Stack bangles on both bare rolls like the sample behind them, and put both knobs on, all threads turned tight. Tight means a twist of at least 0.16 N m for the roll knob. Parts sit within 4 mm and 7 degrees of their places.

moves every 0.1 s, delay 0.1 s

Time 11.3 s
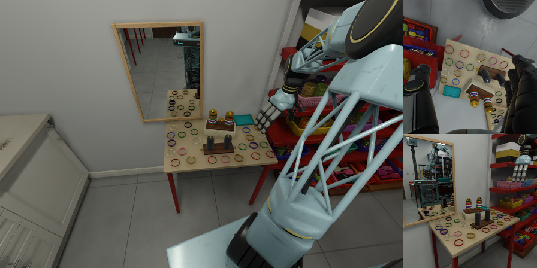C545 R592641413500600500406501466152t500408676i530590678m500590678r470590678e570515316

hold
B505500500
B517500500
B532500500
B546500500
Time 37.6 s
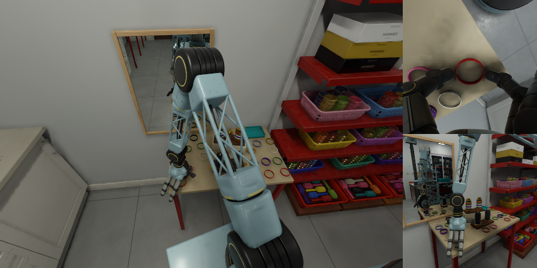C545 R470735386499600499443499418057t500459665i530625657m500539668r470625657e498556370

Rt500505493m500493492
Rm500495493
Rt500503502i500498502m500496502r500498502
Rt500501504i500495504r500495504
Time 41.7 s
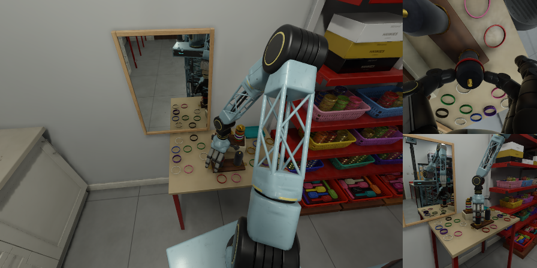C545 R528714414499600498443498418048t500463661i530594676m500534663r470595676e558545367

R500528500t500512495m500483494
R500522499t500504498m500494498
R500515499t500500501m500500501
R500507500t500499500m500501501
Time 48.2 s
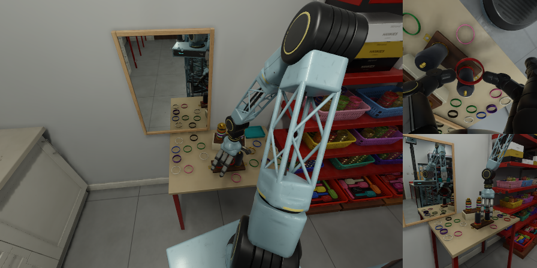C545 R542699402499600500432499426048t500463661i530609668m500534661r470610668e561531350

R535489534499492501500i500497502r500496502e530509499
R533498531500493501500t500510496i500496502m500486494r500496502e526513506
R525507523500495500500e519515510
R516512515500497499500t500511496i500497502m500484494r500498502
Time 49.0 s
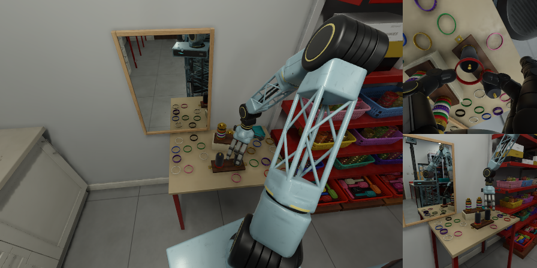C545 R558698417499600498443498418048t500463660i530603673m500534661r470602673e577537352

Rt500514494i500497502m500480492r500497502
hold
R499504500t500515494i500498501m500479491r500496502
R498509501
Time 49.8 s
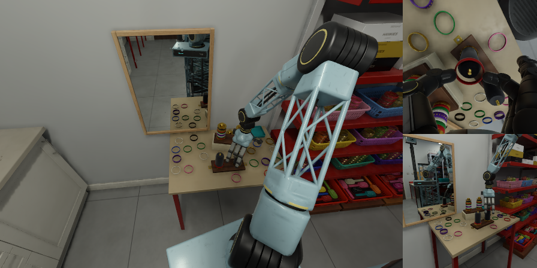C545 R558705417499600499443498418048t500463661i530598675m500534661r470596676e577541356

R500534500
R500534499
R500531499
R499528500t500512495i500499500m500483494r500499500
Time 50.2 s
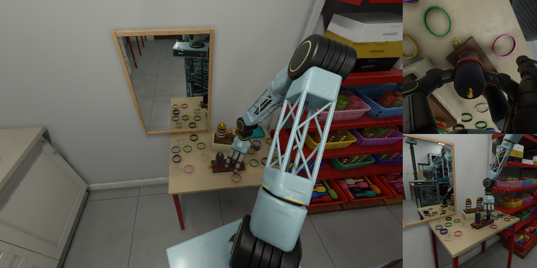C545 R558721417499600499443498418048t500463661i530597676m500534661r470596676e576551366

R500522499t500504498m500494498
R500516499t500500501i500501500m500500501r500501500
Rt500499500i500501500m500501501r500501500
R500502500t500499501m500501502
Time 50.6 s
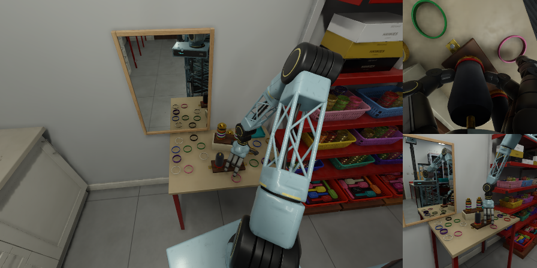C545 R558728417499600499443498418048t500462661i530597676m500534662r470596676e576555370

R499500500t500499502m500502503
Rt500496506m500503506
Rt500494508i500509495m500505508r500509495
Ri500515491m500505506r500517490
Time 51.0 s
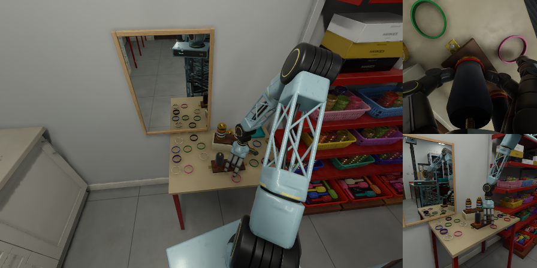C545 R558728417499600499443499418057t500458666i530599675m500538668r470597675e575556370

Rt500498503i500520487r500517490
R500500500i500517487r500516489
R500493500i500512490r500513490
R500481500t500502498i500508494r500510492
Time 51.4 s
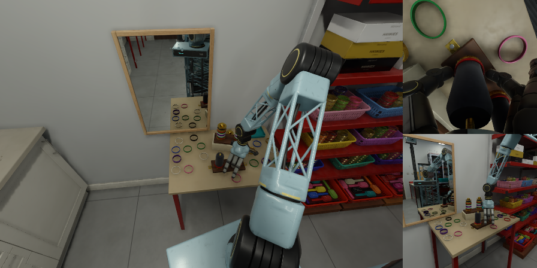C545 R558728417499600499443499418063t500455670i530618662m500541671r470616664e575556370

R500466500500499500500t500501499
R501455500i500502498r500503497
R501448500500498500500
R502444497500498500500
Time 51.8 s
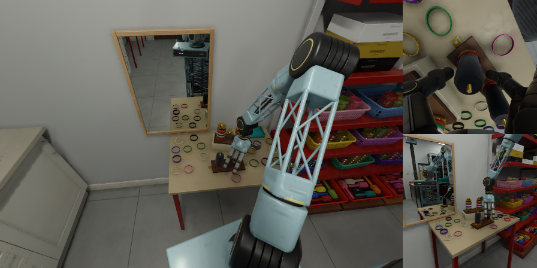C545 R558713417499600499444499417062t500457669i530624658m500541671r470623658e576547363

R510452491499498500500t500502498i500501499r500501499
R523467483499498501500t500504499i500499501m500494499r500499501
R535492485499498501500t500501498i500501500m500499498r500501500
R541517494t500501500i500500501m500497499r500500501
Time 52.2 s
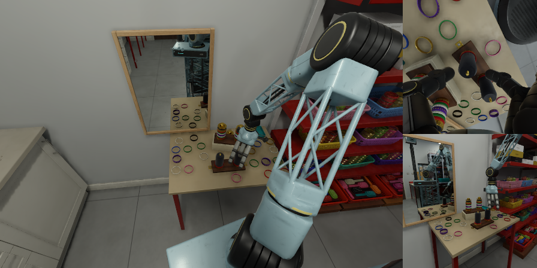C545 R565696413500600499446499416057t500459668i530624657m500539671r470624657e580535348

R538536505500498500500t500505499i500495505m500492498r500495505
R535544512500498500500t500499499i500499500m500501498r500499500
R530544515500498500500t500501500i500500499m500499499r500500499
R525543517t500503499i500498501m500495498r500499501
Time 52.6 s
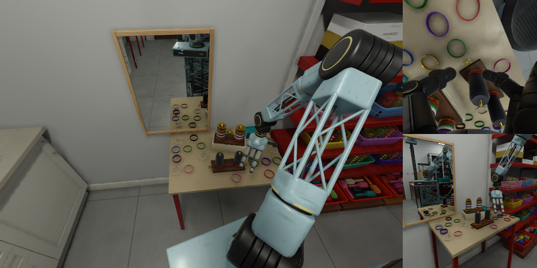C545 R580710415499600499449498414052t500461667i530621660m500536668r470621660e590544351

R519538515501499499500t500498499i500503497m500503499r500503497
R512530511501499499500i500506495r500504497
R506519506i500508493r500505496
R502509503i500507493r500505496
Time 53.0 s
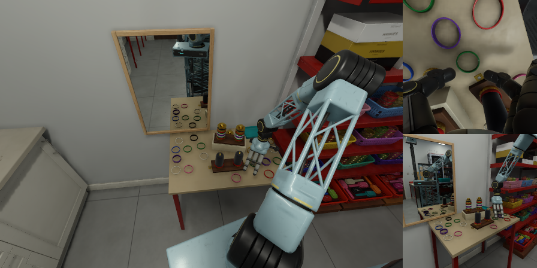C545 R587724420499600498450498413055t500460665i530620661m500538668r470621661e597558360

Ri500504497r500503497
Ri500504496
Ri500503497
R500505499i500501499
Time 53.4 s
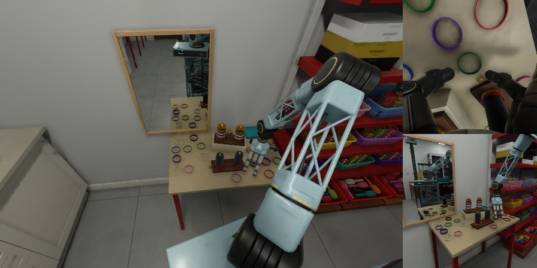C545 R587726421499600499450499413058t500459666i530624657m500540667r470624657e597559362

R500513499
R500519500
R500520500
R499517499
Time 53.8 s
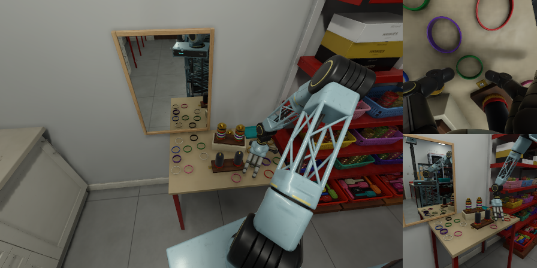C545 R587732421499600499450498413058t500459666i530625657m500540667r470625657e597564365

R500512499
R500506500
Rt500501498m500498498
Rt500504493m500495492
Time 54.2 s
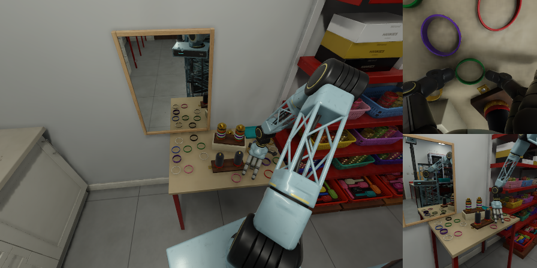C545 R587735421499600500450499413057t500460665i530625657m500539667r470625657e596565367

Rm500495493
Rt500503498m500500501
Rt500501504i500497502m500497503r500497502
R500499500t500500505i500495504r500495504
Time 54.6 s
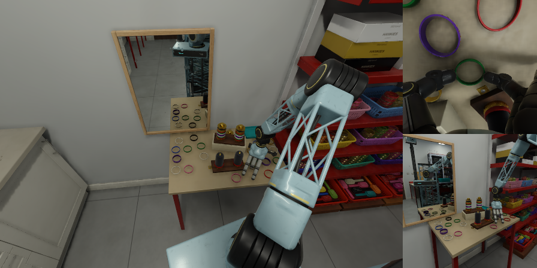C545 R587735420499600499450499413051t500463659i530625657m500537663r470625657e596566367

R500499500t500501502i500494505m500494498r500494505
R500498500t500502500
R500496500t500502498i500496503m500495497r500496503
R500494500t500503498
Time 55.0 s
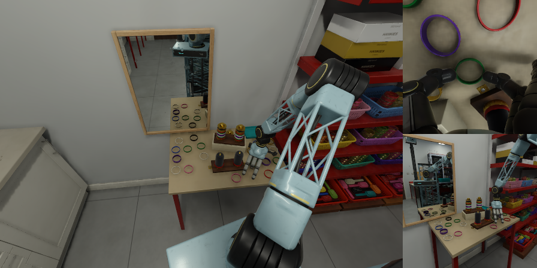C545 R587734420499600499450499413047t500463662i530618662m500533663r470618662e597565366

R499491500
R499482500i500499501r500499501
R499472500t500503498i500498502m500496498r500498502
R496460500t500504498i500497502m500495498r500497502
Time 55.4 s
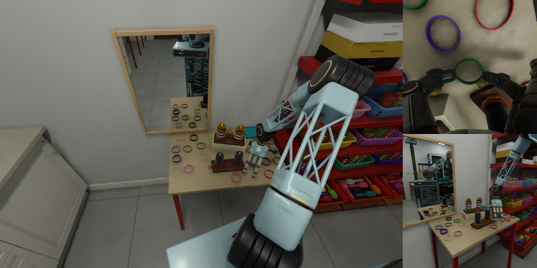C545 R587729420499600499450499413048t500463661i530616664m500534663r470616663e596562364

R491452500t500505498i500497502m500493497r500497503
R485447498i500497502m500492497r500497502
R479447498t500506498i500497502m500491497r500497502
R469452497499502500500i500497502m500490496r500499501
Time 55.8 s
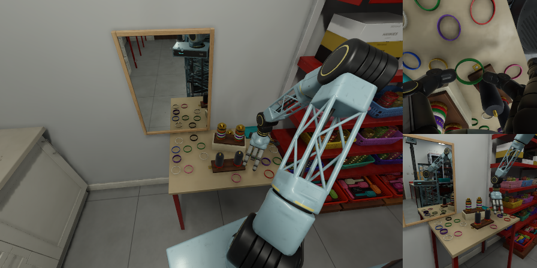C545 R581707420500600499450499413048t500463661i530612666m500534662r470612667e592546352

R462459496499504500500t500507498i500497502r500497502
R456472495499505500500t500508497i500497502m500489495
R455486495500504501500i500497502m500488495r500499500
R465503496500503501500t500509496i500497502m500487495r500498501
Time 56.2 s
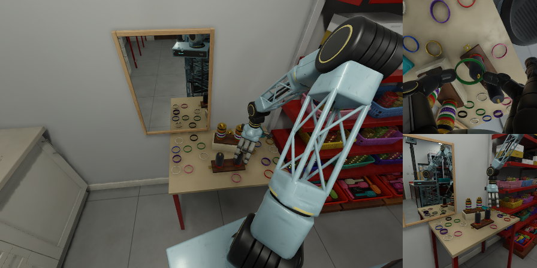C545 R567694418500600499445499416048t500463661i530609668m500534662r470609669e583537348

R479512498500503500500i500497502r500497502
R491511499499502500500t500510496i500497502m500486494r500495503
Rt500511496i500497502m500485494r500495503
Ri500497502m500484494
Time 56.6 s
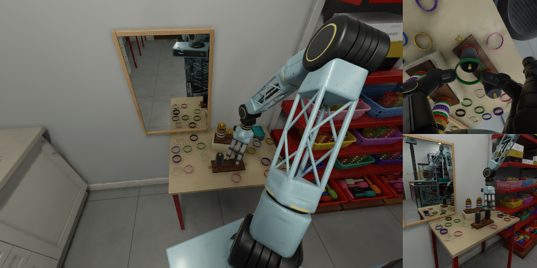C545 R558698417500600499443499418048t500463661i530606671m500534662r470606671e577537351

Rt500512495i500497502m500483493r500497502
R500501500i500496502m500482493r500497502
R500505499
R500510499t500513494i500497501m500481492r500498501
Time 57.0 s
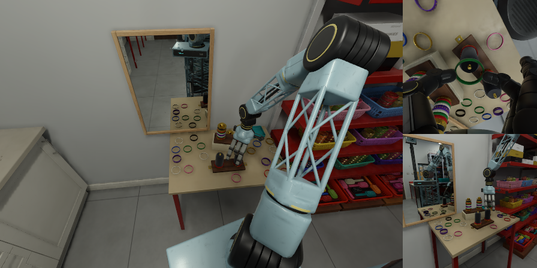C545 R559698417500600499443499418048t500463661i530602673m500534662r470602673e578537351

R500515499t500514494i500497501m500480492
R500519500
R500525500t500515494i500497501m500478491r500497501
R499530500
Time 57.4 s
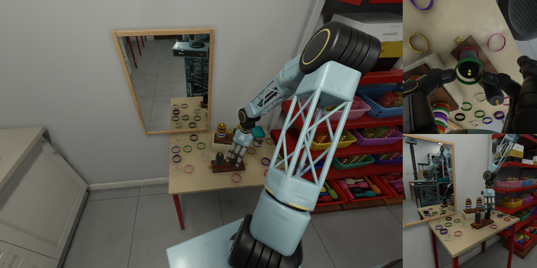C545 R558705417499600499443499418048t500463661i530598674m500534662r470601674e578540355

R500532500i500497501r500496502
R500531500
R500529499i500499501r500497501e495517518
R500525499t500512496m500483494e494515516
